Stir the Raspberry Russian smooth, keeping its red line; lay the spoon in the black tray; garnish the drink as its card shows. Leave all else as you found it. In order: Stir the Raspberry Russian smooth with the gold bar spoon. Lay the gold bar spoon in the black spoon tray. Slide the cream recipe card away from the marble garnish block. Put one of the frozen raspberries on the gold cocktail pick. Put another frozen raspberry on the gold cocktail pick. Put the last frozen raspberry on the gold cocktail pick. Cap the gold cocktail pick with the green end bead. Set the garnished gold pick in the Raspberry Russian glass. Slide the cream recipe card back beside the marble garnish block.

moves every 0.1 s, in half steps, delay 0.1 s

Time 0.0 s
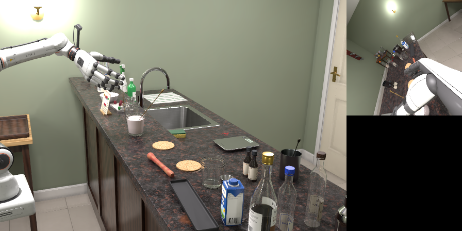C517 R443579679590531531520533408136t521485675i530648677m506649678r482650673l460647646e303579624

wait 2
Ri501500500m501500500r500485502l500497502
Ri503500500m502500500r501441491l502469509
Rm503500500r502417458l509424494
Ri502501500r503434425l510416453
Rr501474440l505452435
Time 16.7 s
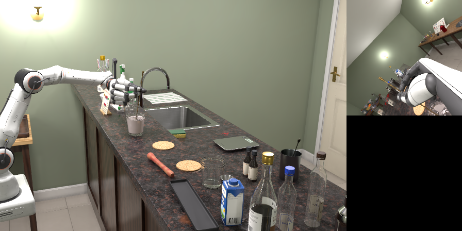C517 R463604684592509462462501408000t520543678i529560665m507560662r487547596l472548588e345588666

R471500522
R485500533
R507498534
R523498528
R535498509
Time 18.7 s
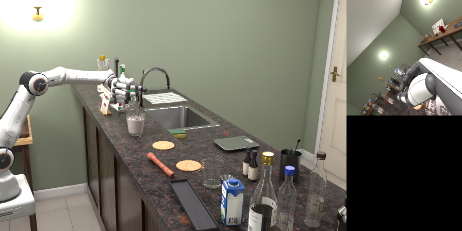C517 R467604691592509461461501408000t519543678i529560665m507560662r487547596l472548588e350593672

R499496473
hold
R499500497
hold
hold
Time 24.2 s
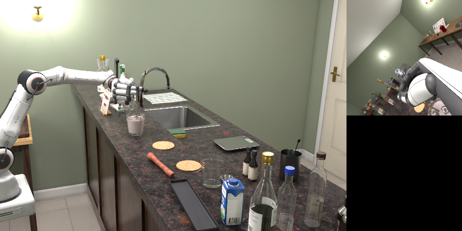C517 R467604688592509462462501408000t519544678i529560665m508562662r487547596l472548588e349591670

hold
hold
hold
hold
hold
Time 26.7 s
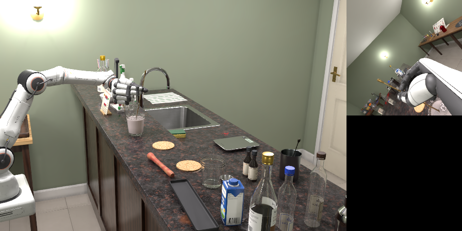C517 R467604688592509462462501408000t519544678i529560665m508562662r487547596l472548588e349591670

hold
hold
hold
hold
R499490497e502492501
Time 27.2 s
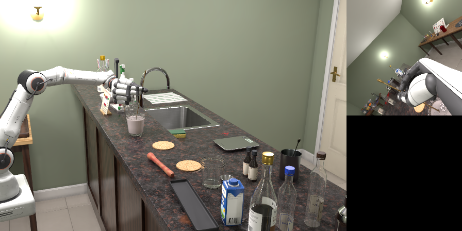C517 R467604688592509462462501408000t519544678i529560665m508562662r487547596l472548588e349591670

R499476497e502478501
R497460497e500464500
R497450497e500460500
R499448497e500460500
R499456497e502462501
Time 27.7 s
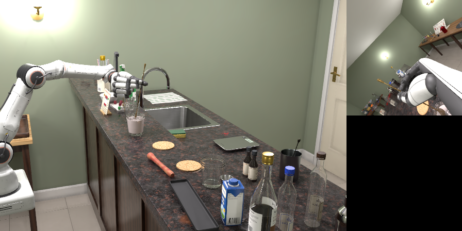C517 R467594688592509462462501408000t519544678i529560665m508562662r487547596l472548588e349582670

R499460497e502462501
R499462497e502460501
R499458497e502460501
R497458497e502460501
R497458497e500460500
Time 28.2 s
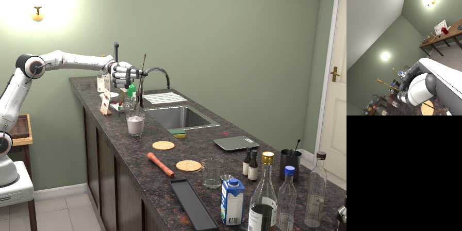C517 R467584688592509462461501408000t519544678i529560665m508562662r487547596l472548588e349573670

R499464497e502460501
R499478497e504466502
hold
hold
hold
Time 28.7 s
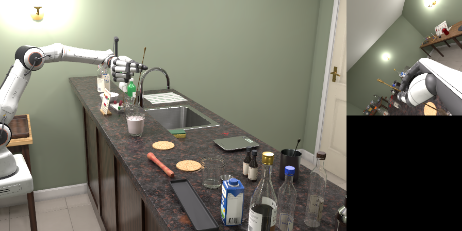C517 R467578688592509462462501408000t519544678i529560665m508562662r487547596l472548588e349564670

hold
hold
hold
hold
hold
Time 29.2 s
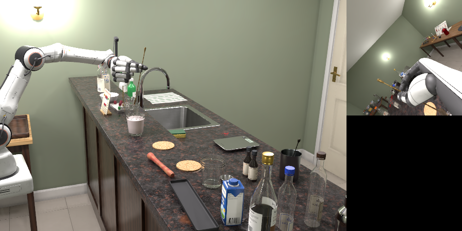C517 R467578688592509462462501408000t519544678i529560665m508562662r487547596l472548588e349565670

R499498493500500504500
R500500491499500508500
R499502488499500517500
R500506485498500525500
R500506480498500530500
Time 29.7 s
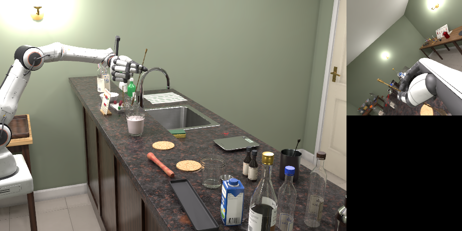C517 R467579686591518462462497408000t519544678i529560665m508562662r487547596l472548588e349564669

R501510478498498534500
R502512477497498536500
R501514474497498536500
R501516472498498539500
R500516471501498538500
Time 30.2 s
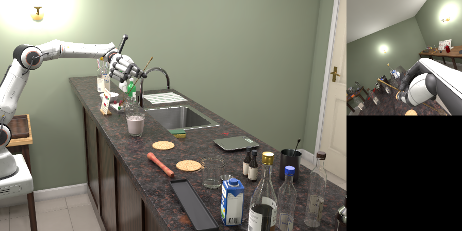C517 R467585680579549462468480407000t519544678i529560665m508562662r487547596l472548588e349563665

R500518471502496536500
R500520470500496535500
R499520469502494536500
R498522471502494536500
R496520470502494536500
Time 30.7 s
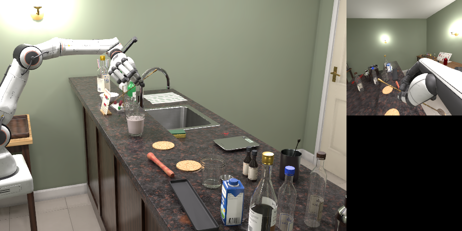C517 R467592673561571466479473406000t519544678i529560665m508562662r487547596l472548588e349562663

R496522470503492537500
R497520468506492536500
R495520467507492534500
R496522470507490534500
R495522467507488534500
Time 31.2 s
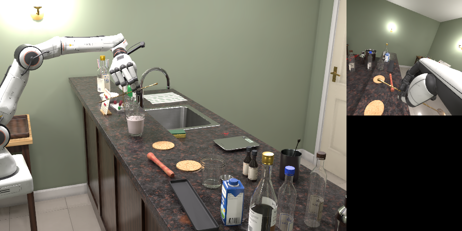C517 R465600666536589473496472404000t519544678i529560665m508562662r487547596l472548588e352562659

R495520467509488533500
R494520469509488533500
R494520469510486531500
R495520467513484530500
R494518464513484530500
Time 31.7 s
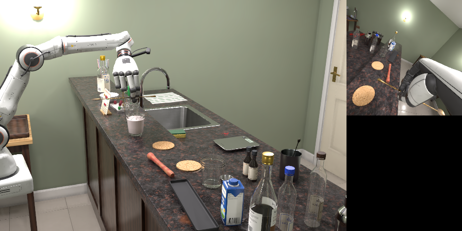C517 R462607657506599486518485403000t519544678i529560665m508562662r487547596l472548588e355562654

R493518466514484528500
R495518467516482527500
R496516465517480525500
R498514464518480523500
R498514464518480523500
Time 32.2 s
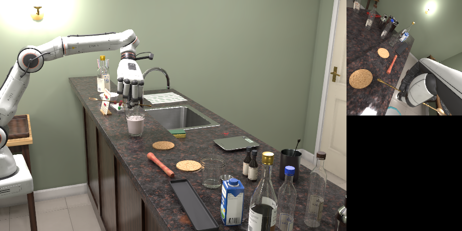C517 R460612650483598498534505406000t519544678i529560665m508562662r487547596l472548588e357562650

R499514462519478522500
R500516461520478518500
R501514459521478516500
R504512458522476514500
R507514455524474511500
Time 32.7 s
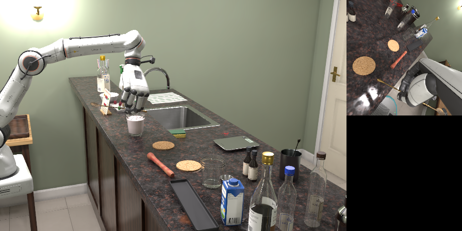C517 R460617639461591512552533421000t519544678i529560665m508562662r487547596l472548588e363564641

R506514452523474508500
R508512449524474506500
R508512447523474502500
R513514442522472499500
R514512438521472496500
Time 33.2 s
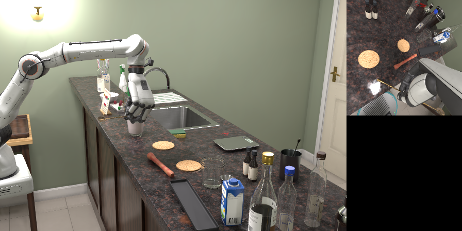C517 R462620627452585520566550443000t519544678i529560665m508562662r487547596l472548588e366566634

R516514435523472493500
R516514430522474490500
R516514426519474487500
R516514424517474481500
R517516418516474479500
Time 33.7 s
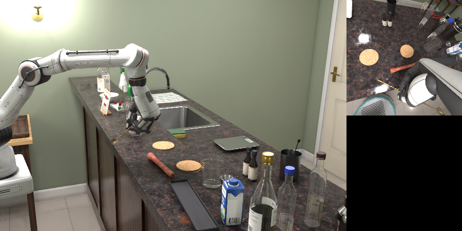C517 R467625609452585524581553474000t519544678i529560665m508562662r487547596l472548588e370570623

R518518411514474478500
R517520407511476474500
R516518406509478471500
R515518404505480469500
R514520399501482468500
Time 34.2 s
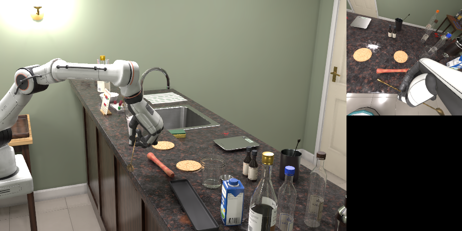C517 R474631581469592523595532503000t519544678i529560665m508562662r487547596l472548588e371576607

R512522400499484469500
R510524404496486470500
R509524412495488472500
R506520424494490475500
R504514447495494482500
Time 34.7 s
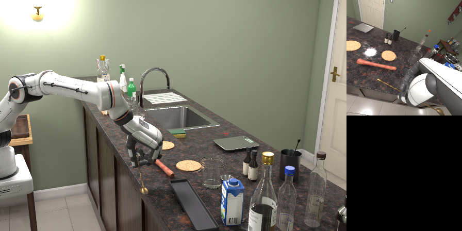C517 R478637558489598518598508516000t519544678i529560665m508562662r487547596l472548588e370581597

R500508470497498488500
R500502489
hold
hold
hold
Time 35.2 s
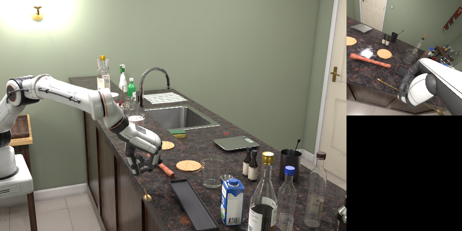C517 R479639551496599517598501517000t519544678i529560665m508562662r487547596l472548588e369582593

hold
hold
R496498505
R497498507
hold
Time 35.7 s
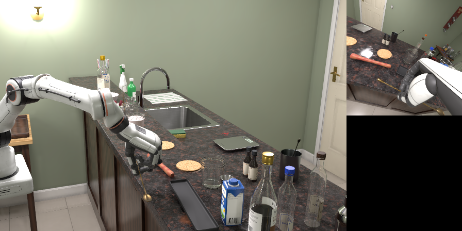C517 R479639552496599517598501517000t519544678i529560665m508562662r487547596l472548588e369582594

hold
hold
B501499500
B508491500
B518480500
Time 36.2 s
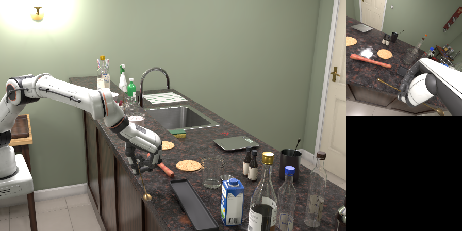C517 R480639552496599516598501517000t519544678i529560665m508562662r487547596l472548588e369581594

B527469500
B533462500
B535460500
R499498502500498500500 B533463500
B526470500
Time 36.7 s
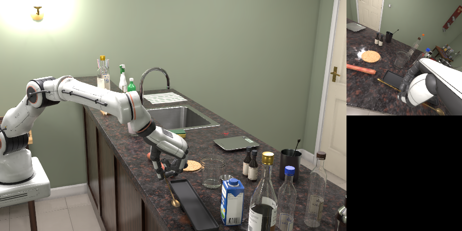C517 R503639543496599516598501517000t519544678i529560665m508562662r487547596l472548588e390581586

B516481501
B506493501
hold
hold
hold
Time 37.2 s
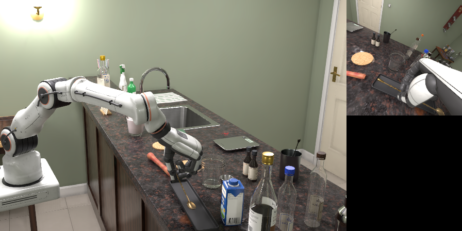C517 R511639541496599516598501518000t519544678i529560665m508562662r487547596l472548588e401581582

hold
R497500501
hold
hold
hold
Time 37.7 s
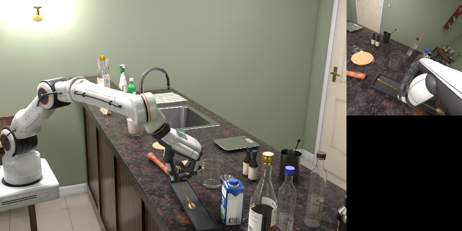C517 R511639540496599516598501518000t519544678i529560665m508562662r487547596l472548588e401581582

hold
R501500503502500496500
R505504504501500492500
R511510505504502486500
R516518507505502478500
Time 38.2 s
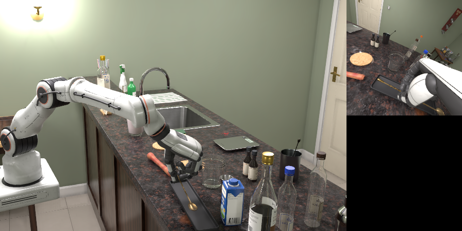C517 R513640541501598518598495518000t519544678i529560665m508562662r487547596l472548588e399580582

R522524510508500473500
R526524511509500471500
R525524509508502473500
R519522506506504476500
R509524504503502484500
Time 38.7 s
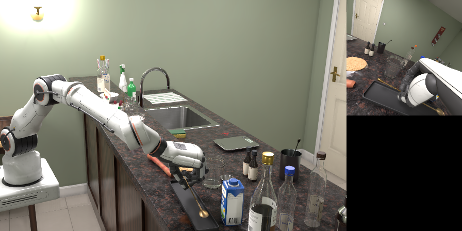C517 R521647543523594524595473516000t519544678i529560665m508562662r487547596l472548588e397578582

R503526503502502490500
R501522503
R499514502
hold
R497500501
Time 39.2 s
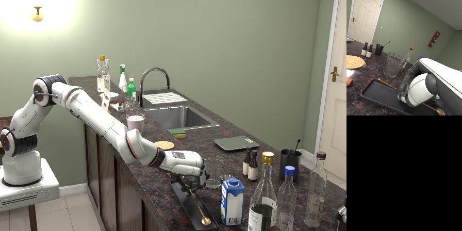C517 R522652544529592525593467514000t519544678i529560665m508562662r487547596l472548588e397579582

hold
hold
Rt503495499i500499500m499498499
Rt506497499i500499500m499497499
Rt507496499i500500499m500496499
